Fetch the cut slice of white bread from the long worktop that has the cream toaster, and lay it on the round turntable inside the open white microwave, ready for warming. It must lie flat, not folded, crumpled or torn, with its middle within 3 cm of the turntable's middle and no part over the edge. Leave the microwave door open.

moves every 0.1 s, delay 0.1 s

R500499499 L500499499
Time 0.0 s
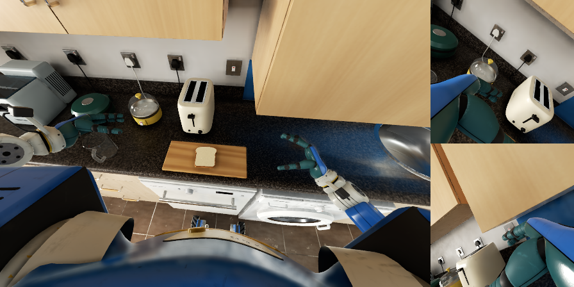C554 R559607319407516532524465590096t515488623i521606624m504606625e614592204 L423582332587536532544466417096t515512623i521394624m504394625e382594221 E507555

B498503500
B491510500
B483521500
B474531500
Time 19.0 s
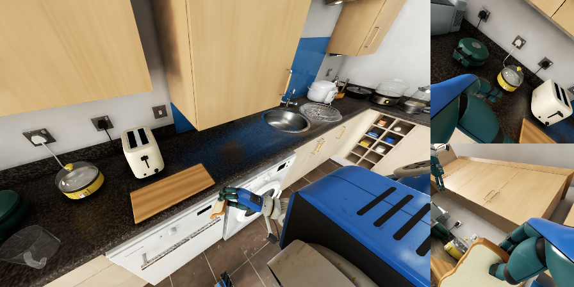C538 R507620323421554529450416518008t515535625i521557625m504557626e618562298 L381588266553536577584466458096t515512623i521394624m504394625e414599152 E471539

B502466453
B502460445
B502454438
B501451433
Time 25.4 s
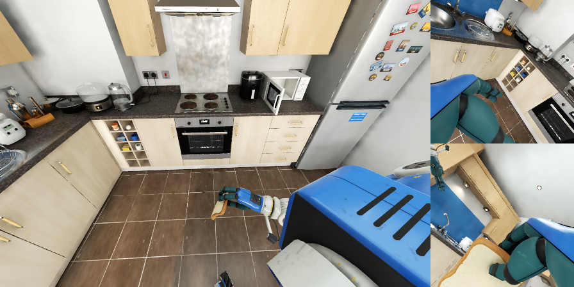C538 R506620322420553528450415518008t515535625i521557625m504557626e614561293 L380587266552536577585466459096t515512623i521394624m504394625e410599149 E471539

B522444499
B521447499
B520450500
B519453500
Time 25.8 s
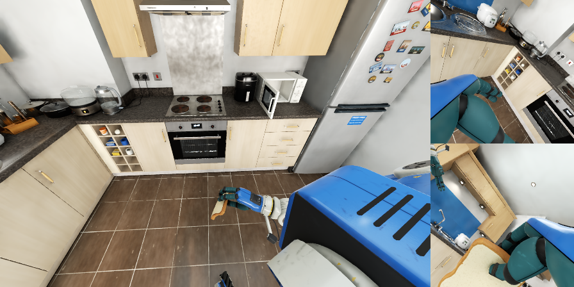C538 R506620322420553528450415519008t515535625i521557625m504557626e614561293 L380587266552536577585466459096t515512623i521394624m504394625e410599150 E471539

B516458499
B515463499
B513467500
B511472500
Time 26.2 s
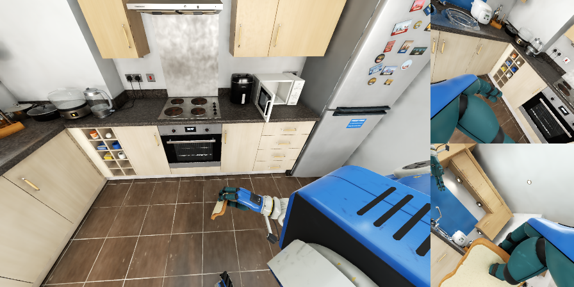C538 R505620322420553528450415519008t515535625i521557625m504557626e615561294 L380587266552537577585466459096t515512623i521394624m504394625e410599150 E471539

B509476499
B508481499
B506486500
B504491500
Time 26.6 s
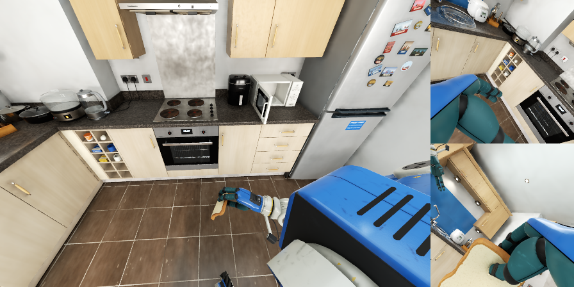C538 R505620322420553528450415519008t515535625i521557625m504557626e615562295 L380587266552536577585466459096t515512623i521394624m504394625e411599151 E471539

B502495500
B501497500
B502495500
B504490500
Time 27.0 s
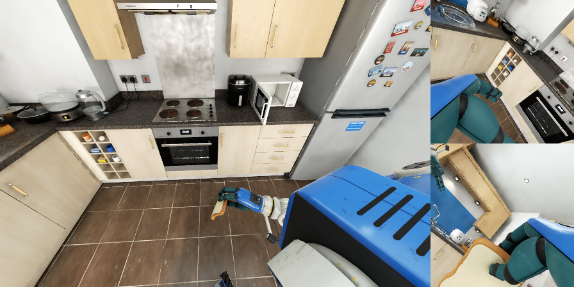C538 R505620322420553528450415518008t515535625i521557625m504557626e616562296 L380587266552536577585466459096t515512623i521394624m504394625e412599152 E471539

B507484500
B509479500
B511474500
B512470500
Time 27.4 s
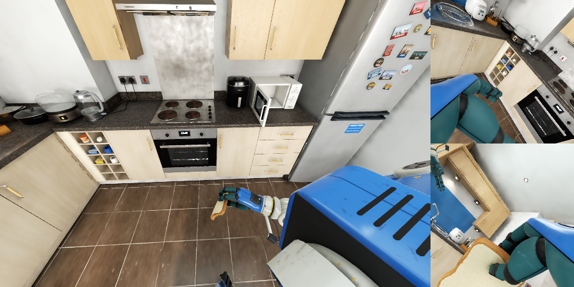C538 R507620323420553529450415518008t515535625i521557625m504557626e618561296 L381588266552536577584466458096t515512623i521394624m504394625e413599152 E471539

B514466499
B516462499
B518457500
B520453500
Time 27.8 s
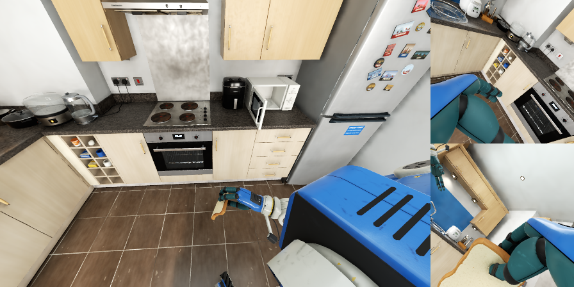C538 R506620323420553529450415518008t515535625i521557625m504557626e616561295 L381587266552536577584466458096t515512623i521394624m504394625e411599151 E471539

B521450500
B523446499
B524442499
B525440500
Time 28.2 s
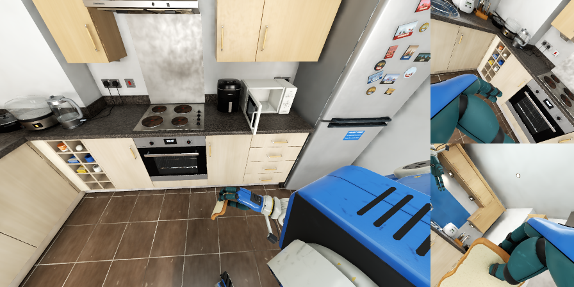C538 R506620323420553529450415518008t515535625i521557625m504557626e616561294 L381587266552536577584466458096t515512623i521394624m504394625e411599151 E471539

B526438500
B527436499
B528434499
B529432500
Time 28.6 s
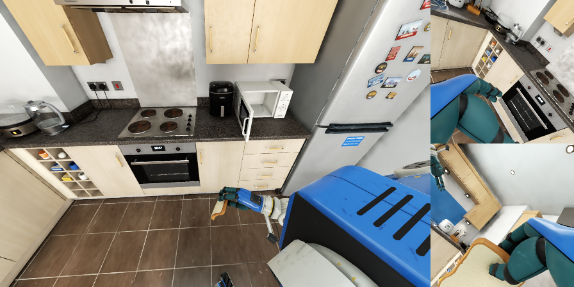C538 R506620322420553529450415518008t515535625i521557625m504557626e615561293 L380587266552536577585466458096t515512623i521394624m504394625e410599150 E471539

B529431500
B529429499
B530428499
B530429499
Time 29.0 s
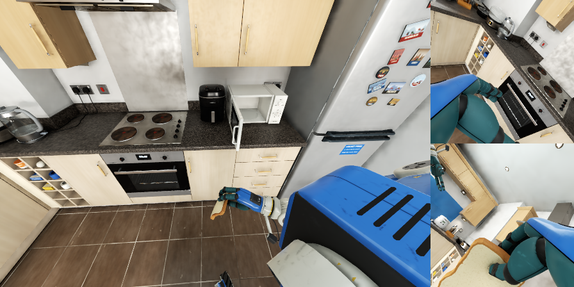C538 R506620322420553529450415518008t515535625i521557625m504557626e615561293 L380587266552536577584466459096t515512623i521394624m504394625e410599150 E471539

B530430499
B530429500
B529430500
B529430499
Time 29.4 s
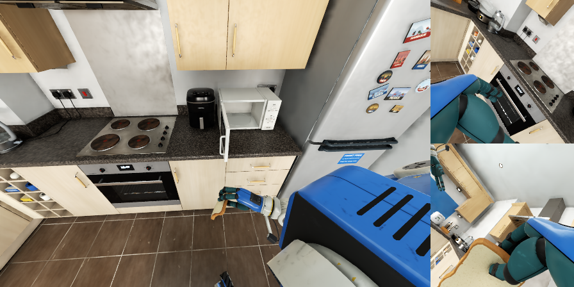C538 R506620322420553528450415518008t515535625i521557625m504557626e614561293 L380587266552536577585466459096t515512623i521394624m504394625e410599149 E471539

B528433499
B528434500
B526438500
B526439499
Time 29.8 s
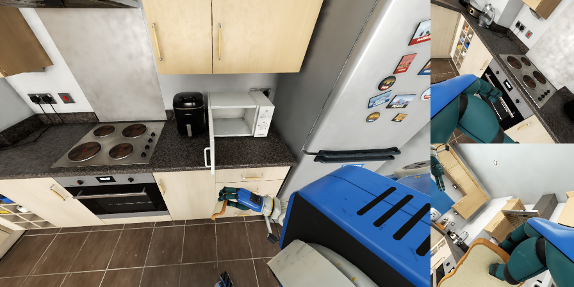C538 R506620322420553528450415519008t515535625i521557625m504557626e614561293 L380587266552536577585466459096t515512623i521394624m504394625e409599149 E471539

B524442499
B523444500
B522448500
B520452499
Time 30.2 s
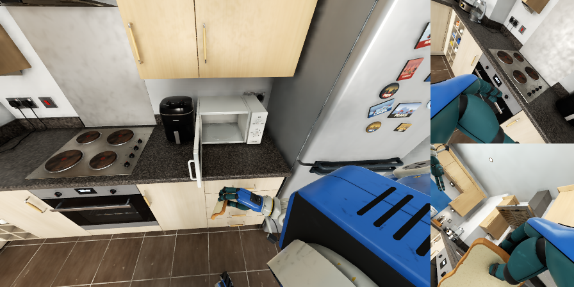C538 R506620322420553528450415518008t515535625i521557625m504557626e615561293 L380587266552536577585466459096t515512623i521394624m504394625e410599150 E471539

B519456499
B517460500
B515464500
B513468500
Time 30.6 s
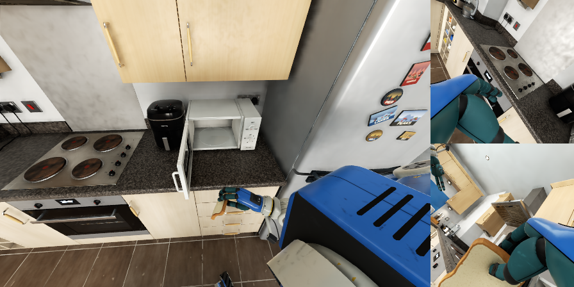C538 R505620322420553528450415519008t515535625i521557625m504557626e615561293 L380587266552537577585466459096t515512623i521394624m504394625e410599150 E471539

B511473500
B509478500
B508483500
B506487500
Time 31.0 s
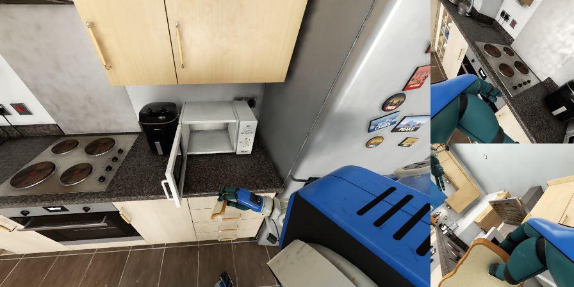C538 R505620322420553528450415519008t515535625i521557625m504557626e615561294 L380587266552537577585466459096t515512623i521394624m504394625e411599151 E471539

B503492500
hold
hold
hold
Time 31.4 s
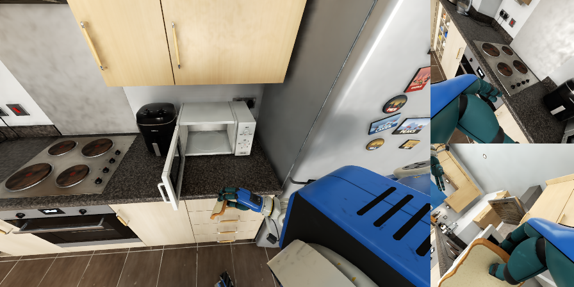C538 R505620322420553528450415519008t515535625i521557625m504557626e616562295 L380587266552536577585466459096t515512623i521394624m504394625e411599151 E471539

hold
hold
hold
hold
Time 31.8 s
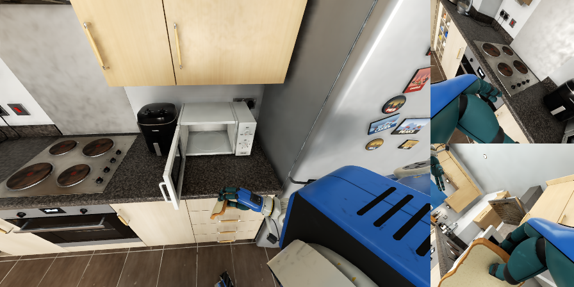C538 R506620322420553528450415518008t515535625i521557625m504557626e617561296 L380587266552536577585466459096t515512623i521394624m504394625e413599152 E471539

hold
hold
R500499499 L500500499
R500504499e500506500 L500505499e500506500
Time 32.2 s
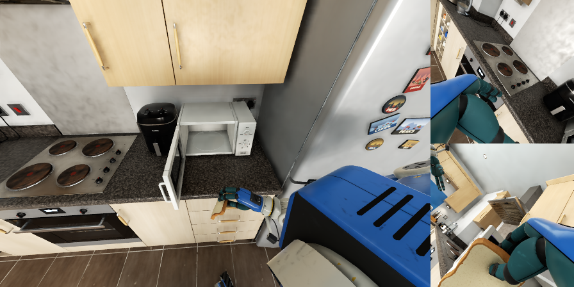C538 R506620322420553528450415518008t515535625i521557625m504557626e617561296 L380587266552536577585466459096t515512623i521394624m504394625e412599152 E471539

R500513499e500514500 L500513499e500514500
R500521500e500522500 L500520499e501521500
R500523500e500524500 L500523499e502523500
R500521499e500522500 L500522500e501522500
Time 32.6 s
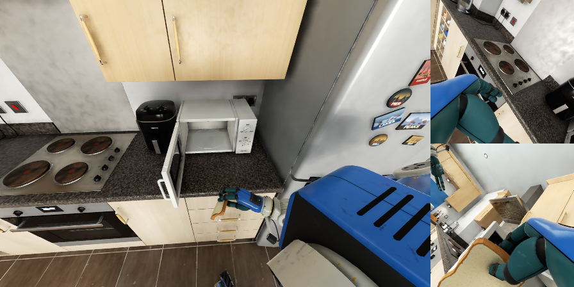C538 R506621322420553528450415518008t515535625i521557625m504557626e617561296 L380588266552536577585466459096t515512623i521394624m504394625e413598152 E471539

R500516499e500518500 L500517499e498520500
R500508499 L500508499
hold
hold
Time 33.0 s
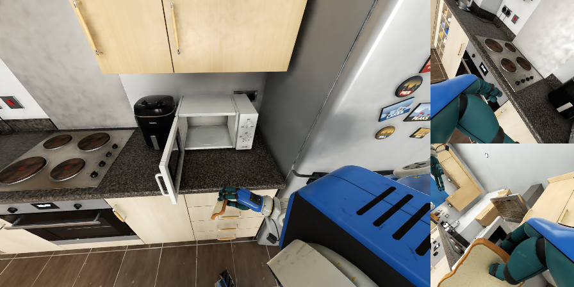C538 R506620322420553528450415518008t515535625i521557625m504557626e617562296 L380587266552536577585466459096t515512623i521394624m504394625e412599152 E471539

hold
hold
hold
R498498509501503501500
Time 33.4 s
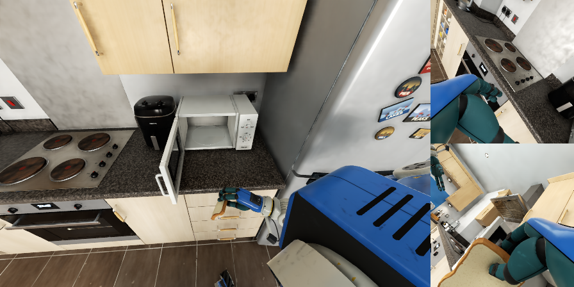C538 R506621322420553528450415518008t515535625i521557625m504557626e617562296 L380587266552536577585466459096t515512623i521394624m504394625e412599152 E471539

R496496521501507501500
R493495533502512501500
R491494541502515502500
R489494548502517502500
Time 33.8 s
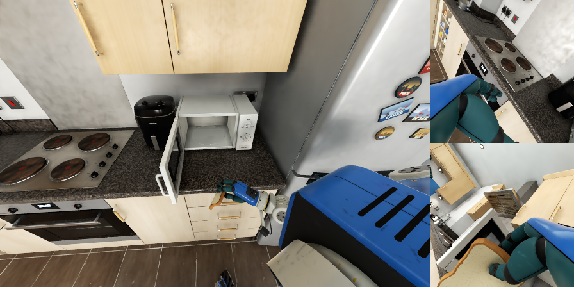C538 R504619333424551539454414523008t515535625i521557625m504557626e616565296 L380587266552536577585466459096t515512623i521394624m504394625e413599152 E471539

R488494550503517502500
R488494552503518502500
R488494552503519503500
R488493552503519503500
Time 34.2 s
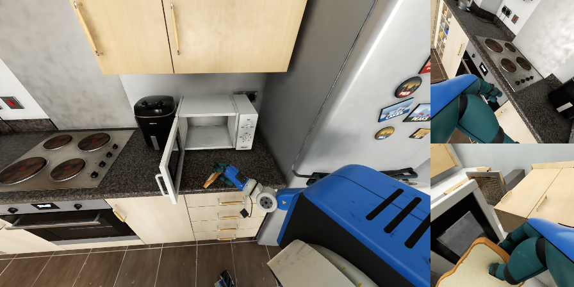C538 R500617355434548558463412530008t515535625i521557625m504557626e612579296 L380587266552536577585466459096t515512623i521394624m504394625e413599152 E471539

R488493553503519502500e473537510
R488493552503518502500e469532515
R488493552503518502500e465531517
R488494553503519502500e461529518
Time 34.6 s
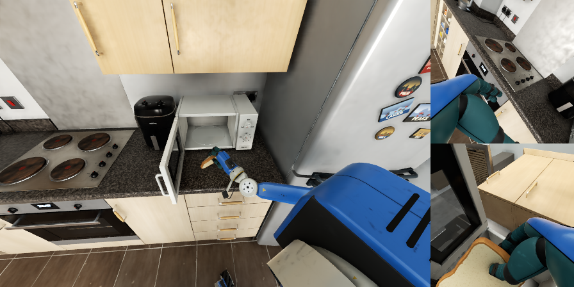C538 R496615377449543575475410534008t515535625i521557625m504557626e602594299 L380587266552536577585466459096t515512623i521394624m504394625e413599152 E471539

R488493553503519502500e456525520
R488493553503519502500e453521521
R489494552502517502500e452517521
R491496549501512501500e459508522
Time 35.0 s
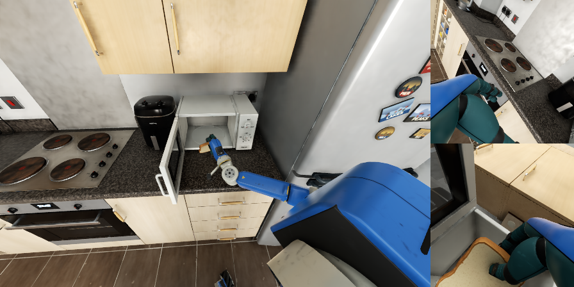C538 R492613400469539587486408536008t515535625i521557625m504557626e585605308 L380587266552536577585466459096t515512623i521394624m504394625e413599152 E471539

R493496547501507501500e466499522 L501498499
R496496546e472493522
R498497546e473490522
R499498546500501500500e473488522
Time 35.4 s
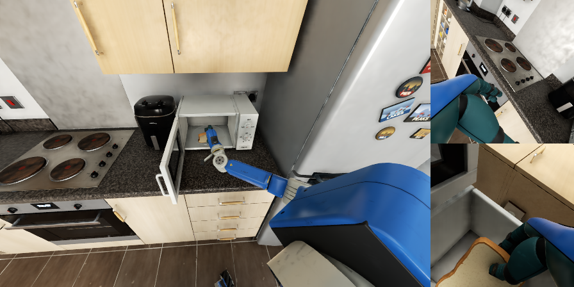C538 R490612420476537590491407536008t515535625i521557625m504557626e570606317 L380587266552536577585466459096t515512623i521394624m504394625e413599152 E471539

R499498545e471486522
R498498545e468483523
R498498546
R498500543
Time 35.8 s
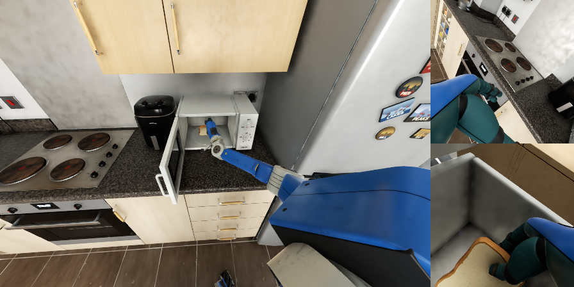C538 R489612439477537590491407536008t515535625i521557625m504557626e559600326 L380587266552536577585466459096t515512623i521394624m504394625e413599152 E471539

R499503536
R500509524498500499500
R500515511496501499500
R501517500494501499500
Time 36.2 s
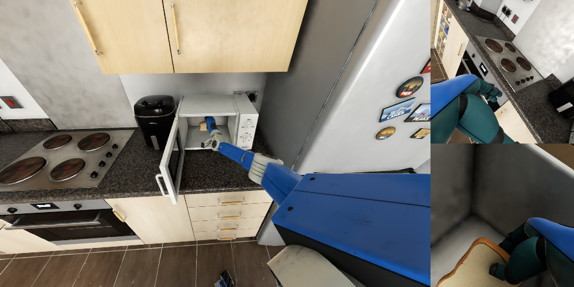C538 R488615452477539589490408537008t515535625i521557625m504557626e543591333 L380587266552536577585466459096t515512623i521394624m504394625e413599152 E471539

R502516494493500498500
R502514491493500498500
R502512491493500498500
R501512493493500498500
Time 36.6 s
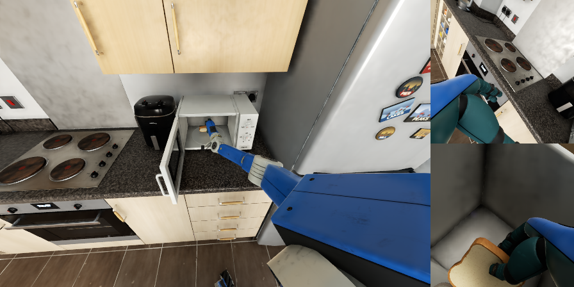C538 R488622450478547585488412546007t515535625i521557625m504557626e542593333 L380587266552536577585466459096t515512623i521394624m504394625e413599152 E471539

R501512495493500498500
R500512496493500498500
R501511497493500499500
R501511498494500499500
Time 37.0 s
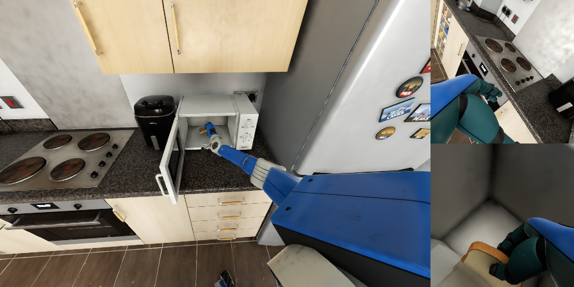C538 R488629449480556580486417555007t515535625i521557625m504557625e545596331 L380587266552536577584466459096t515512623i521394624m504394625e413599152 E471539

R501510499495500499500
R500505499497500499500
R500501499
hold
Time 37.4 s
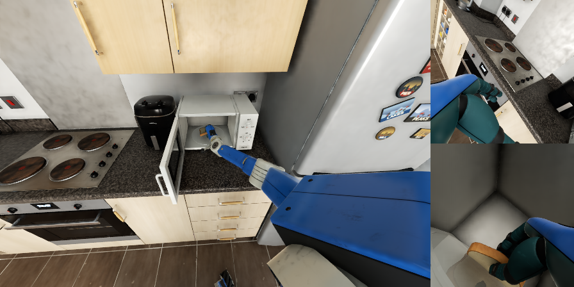C538 R488633448481561576485421560007t515535625i521557625m504557625e544596331 L380587266552536577585466459096t515512623i521394624m504394625e413599152 E471539

hold
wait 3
R502498499
hold
hold
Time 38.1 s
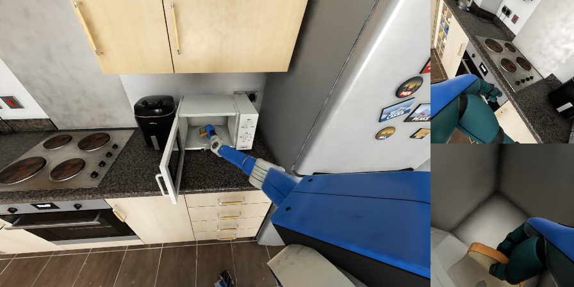C538 R488633448481561576485421560007t515535625i521557625m504557625e544596331 L380587266552536577585466459096t515512623i521394624m504394625e413599152 E471539

hold
R501496501t500492500i500509500m500508500
R500495502t500491500
R500494502m500507500
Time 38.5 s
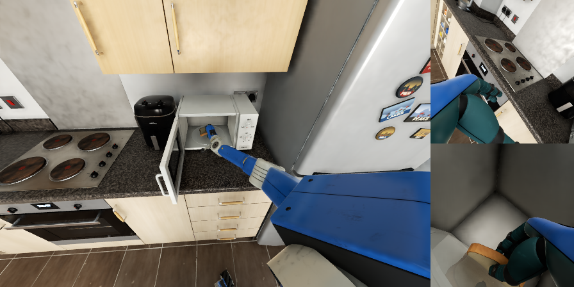C538 R488632449481561576485421560015t515531625i521561625m504561625e544596331 L380587266552536577585466459096t515512623i521394624m504394625e413599152 E471539

Rt500498500
R501497500t500501500
R501498498
R501498490
